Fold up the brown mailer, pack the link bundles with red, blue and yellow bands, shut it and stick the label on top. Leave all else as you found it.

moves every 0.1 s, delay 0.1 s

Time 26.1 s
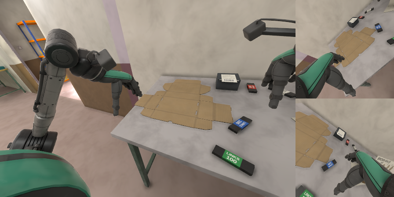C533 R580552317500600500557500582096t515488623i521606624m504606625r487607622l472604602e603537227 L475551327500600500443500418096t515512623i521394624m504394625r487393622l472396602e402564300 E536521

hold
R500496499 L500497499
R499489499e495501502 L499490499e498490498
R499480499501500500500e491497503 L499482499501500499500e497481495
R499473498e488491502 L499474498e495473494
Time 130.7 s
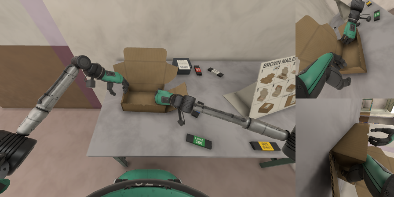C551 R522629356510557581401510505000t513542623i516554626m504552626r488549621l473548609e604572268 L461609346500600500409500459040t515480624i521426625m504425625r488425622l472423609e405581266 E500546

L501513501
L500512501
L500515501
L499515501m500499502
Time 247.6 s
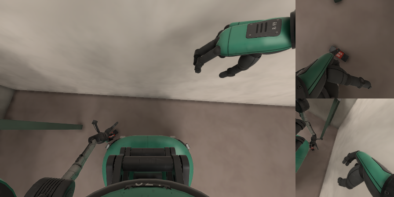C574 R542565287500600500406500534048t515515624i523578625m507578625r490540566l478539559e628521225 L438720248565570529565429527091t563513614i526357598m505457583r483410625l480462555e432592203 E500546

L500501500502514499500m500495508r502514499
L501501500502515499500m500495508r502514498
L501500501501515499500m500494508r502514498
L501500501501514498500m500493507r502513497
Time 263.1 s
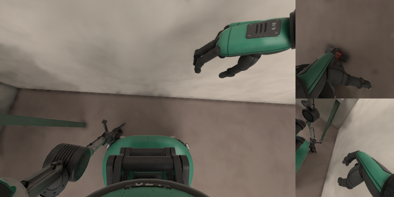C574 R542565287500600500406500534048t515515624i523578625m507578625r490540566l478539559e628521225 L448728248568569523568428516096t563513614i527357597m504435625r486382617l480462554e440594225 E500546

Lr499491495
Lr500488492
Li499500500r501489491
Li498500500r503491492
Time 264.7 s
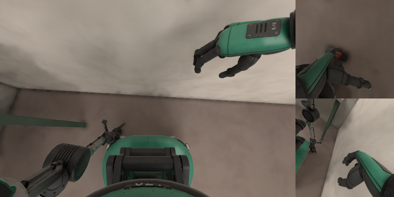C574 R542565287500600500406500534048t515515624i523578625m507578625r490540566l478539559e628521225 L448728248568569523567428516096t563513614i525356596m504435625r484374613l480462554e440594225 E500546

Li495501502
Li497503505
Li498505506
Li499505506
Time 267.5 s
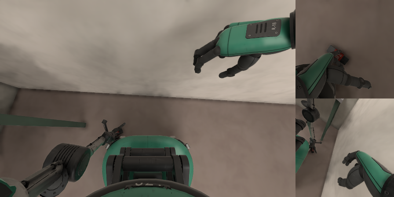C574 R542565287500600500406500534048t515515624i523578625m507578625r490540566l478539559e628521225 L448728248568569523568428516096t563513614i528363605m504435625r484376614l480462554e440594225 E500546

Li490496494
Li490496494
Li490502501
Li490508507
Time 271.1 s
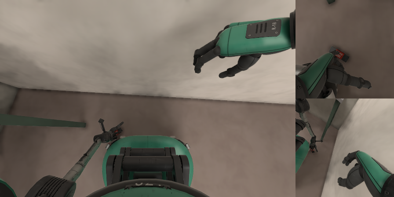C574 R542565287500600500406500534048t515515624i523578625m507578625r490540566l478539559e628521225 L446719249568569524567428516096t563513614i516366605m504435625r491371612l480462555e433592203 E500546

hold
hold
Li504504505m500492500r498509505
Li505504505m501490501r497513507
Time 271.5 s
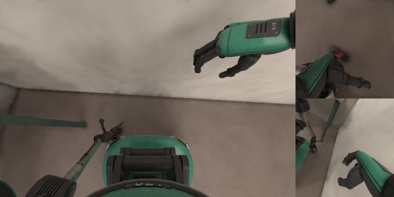C574 R542565287500600500406500534048t515515624i523578625m507578625r490540566l478539559e628521225 L446720249568569524567428516096t563513614i516366605m504434625r491372612l480462555e433592203 E500546

Li505512509m501486503r497514507
Li503512508m501486502r498513505
Li501513507m500486501r499510503
Li500512506m500485500r500508502
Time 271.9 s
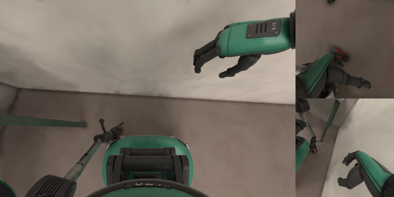C574 R542565287500600500406500534048t515515624i523578625m507578625r490540566l478539559e628521225 L446720249568569524567428516096t563513614i522379616m505417628r487390621l480462555e433592203 E500546

Li500511505m500485500r500506501
Li500509504m500485499r500505500
Li499509504m500485498r500504500
Li499509503m500485497r500503500
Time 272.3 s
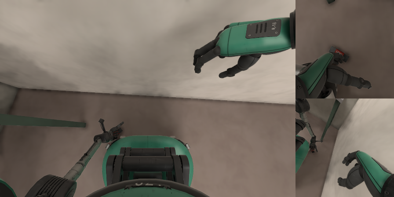C574 R542565287500600500406500534048t515515624i523578625m507578625r490540566l478539559e628521225 L446720249568569524567428516096t563513614i522392622m504397628r487399622l480462555e433592203 E500546

Li499508502m500485496
Li500505501m500486495
L500499500500499500500m500486494
L496499502500495499500m500486493
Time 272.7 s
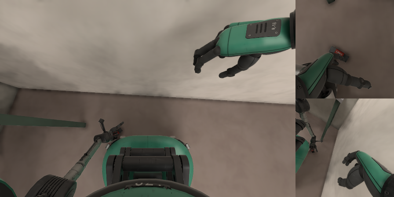C574 R542565287500600500406500534048t515515624i523578625m507578625r490540566l478539559e628521225 L446720249568569524567428517096t563513614i521401625m504376621r487401622l480462555e433592203 E500546

L492498504500490498500m500486492
L489498505499487498500m500487491
L490497505499486498500m500490493
L490497506499487498500m500493495
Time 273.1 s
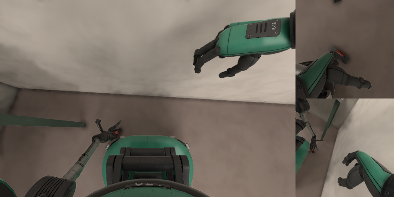C574 R542565287500600500406500534048t515515624i523578625m507578625r490540566l478539559e628521225 L443719251565568535562426528096t563513614i521402625m504358611r487401622l480462555e433592202 E500546

L490498506500487498500m500496497
L490498506500487498500m500496498e497500501
L491499504500487498500m500497498e498500500
L490500503500487499500m500497498
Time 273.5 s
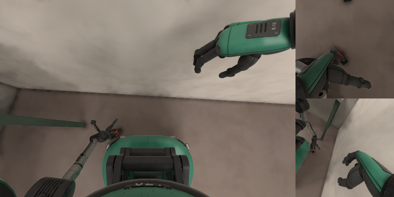C574 R542565287500600500406500534048t515515624i523578625m507578625r490540566l478539559e628521225 L438718254560566546553425538096t563513614i521402625m504352607r487401622l480462555e432592202 E500546

L492501501500486500500m500497497
L492501499500486500500
L492502498500487500500
L493503497501487500500
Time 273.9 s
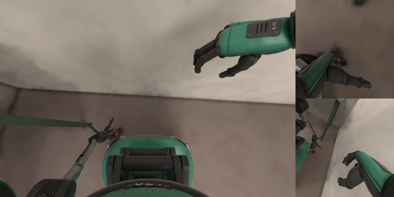C574 R542565287500600500406500534048t515515624i523578625m507578625r490540566l478539559e628521225 L435718254550566556545425548096t563513614i521402625m504350605r487401622l480462555e434592202 E500546

L494504498501487500500
L493504497501487500500
L494503498501488501500
L496502497500492501500
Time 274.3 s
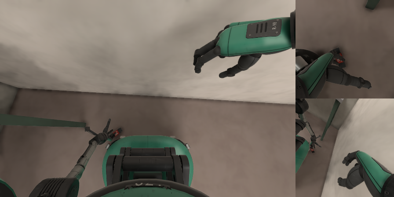C574 R542565286500600500406500534048t515515624i523578625m507578625r490540566l478539559e628521225 L431720254539565566536424554096t563513614i521402625m504350604r487401622l480462555e436593203 E500546

hold
hold
hold
L500502500
L500503500
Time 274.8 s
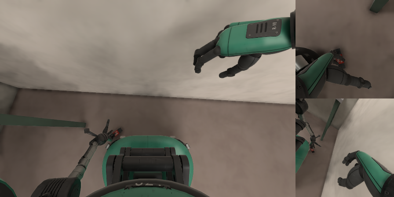C574 R542565286500600500406500534048t515515624i523578625m507578625r490540566l478539559e628521225 L431720253537565567534424555096t563513614i521402625m504350604r487401622l480462555e437593203 E500546

L500504500
L500505500
L500505500
L499505500
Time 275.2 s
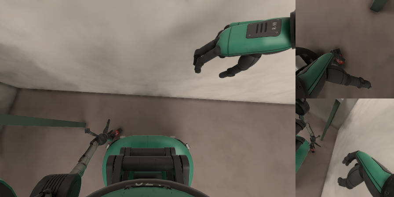C574 R542565287500600500406500534048t515515624i523578625m507578625r490540566l478539559e628521225 L431722253537565567534424555096t563513614i521402625m504350604r487401622l480462555e436593206 E500546

L501505500m502499500
L503505500m505500501
L500501500500500500500m505499500
hold
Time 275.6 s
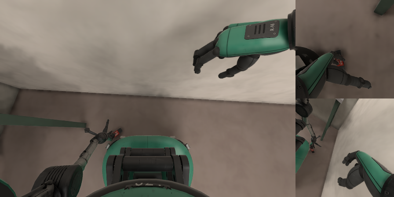C574 R542566287499600500406499534048t515515624i523578625m507578625r490540566l478539559e627521226 L428724254532570564529429564096t563513614i521402625m506356610r487401622l480462555e436594214 E500546

hold
L501497495508506502500
hold
L501496495509507502500
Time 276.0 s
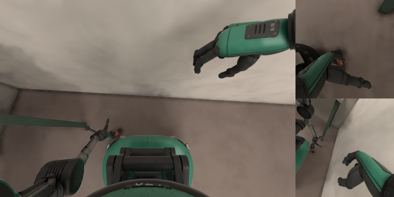C574 R542566287500600500406499534048t515515624i523578625m507578625r490540566l478539559e628521225 L428725254531573561528432568096t563513614i521402625m507356610r487401622l480462555e436594214 E500546

L502495497
L502494498
L503494499m502496497
L503493501
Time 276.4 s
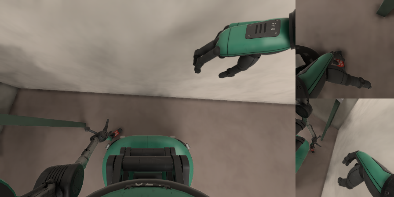C574 R542565287500600500406500534048t515515624i523578625m507578625r490540566l478539559e628521225 L428724253532572561534431564096t563513614i521402625m506355610r487401622l480462555e437594209 E500546

L503494501505500498500
L503495501506501499500
L504496500508503499500
L504496500508503499500
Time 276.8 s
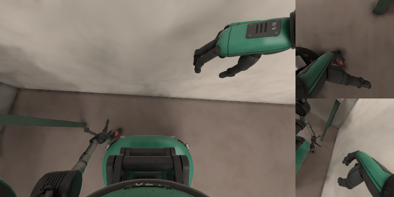C574 R542565287500600500406500534048t515515624i523578625m507578625r490540566l478539559e628521225 L430722254534567566533426558096t563513614i521402625m507354609r487401622l480462555e436593206 E500546

L501496501507503500500
L500497504505504501500
L499498506504506502500
L499499509503507502500
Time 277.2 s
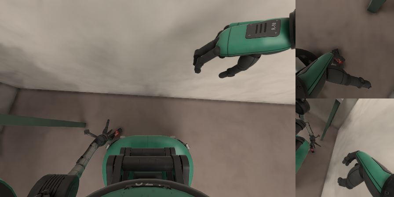C574 R542565287500600500406500534048t515515624i523578625m507578625r490540566l478539559e628521225 L430721254537561570536421550096t563513614i521402625m507354609r487401622l480462555e435593205 E500546

L498499510502506502500
L499499511502506503500
L500499510502506503500
L501499510502506503500
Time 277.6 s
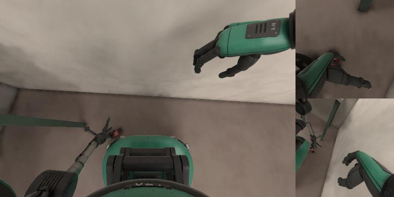C574 R542565287500600500406500534048t515515624i523578625m507578625r490540566l478539559e628521225 L430720258542560568543421543096t563513614i521402625m507354609r487401622l480462555e433593208 E500546

L501499510503506503500
L502499510503507503500
L502499509503507503500
L503499510503506502500
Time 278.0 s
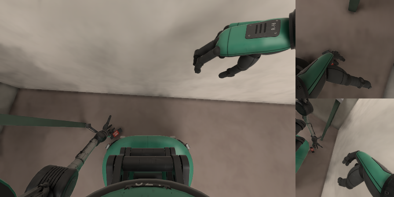C574 R542565287500600500406500534048t515515624i523578625m507578625r490540566l478539559e628521225 L431720262545560567550422536096t563513614i521402625m507354609r487401622l480462555e433593210 E500546

L503500508502504502500
L502500504501502501500
hold
hold
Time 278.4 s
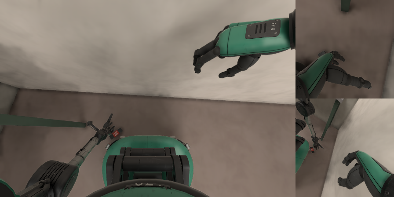C574 R542565287500600500406500534048t515515624i523578625m507578625r490540566l478539559e628521225 L432720265548559565555422531096t563513614i521402625m507354609r487401622l480462555e432594213 E500546

hold
B497500496
B487502482
B474505464
B464507450
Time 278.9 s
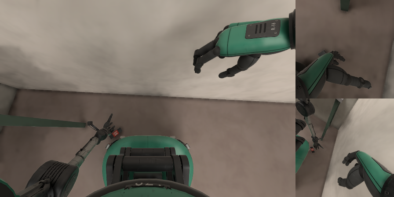C574 R542566286500600500406500534048t515515624i523578625m507578625r490540566l478539559e628521224 L432720264548559565554422531096t563513614i521402625m507354609r487401622l480462555e432593212 E500546

B462507449
B469505458
B483503476
hold
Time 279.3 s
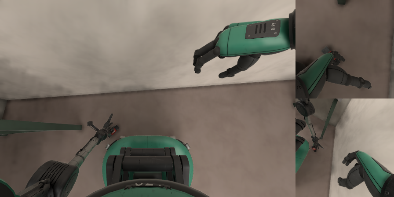C574 R542565287500600501406499534048t515515624i523578625m507578625r490540566l478539559e628521225 L432720266548559566555422530096t563513614i521402625m507354609r487401622l480462555e432594213 E500546

hold
hold
hold
hold
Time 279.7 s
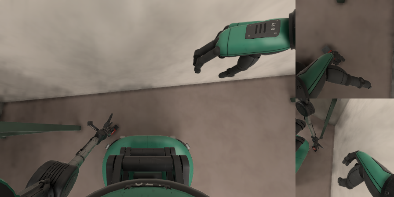C574 R542565287500600500406500534048t515515624i523578625m507578625r490540566l478539559e628521225 L432720265548559565554422531096t563513614i521402625m507354609r487401622l480462555e432593212 E500546

hold
hold
hold
L500499500498499499500e496499498
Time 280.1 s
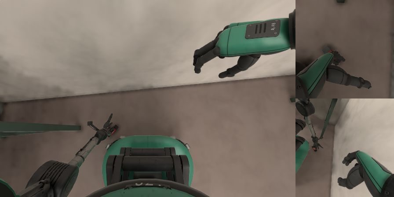C574 R542565287500600500406500534048t515515624i523578625m507578625r490540566l478539559e628521225 L432720265548559565554422531096t563513614i521402625m507354609r487401622l480462555e432594213 E500546

L500498499496497499500e494499496
L500498499495496499500
L499499497495495499500
L499500491494494498500
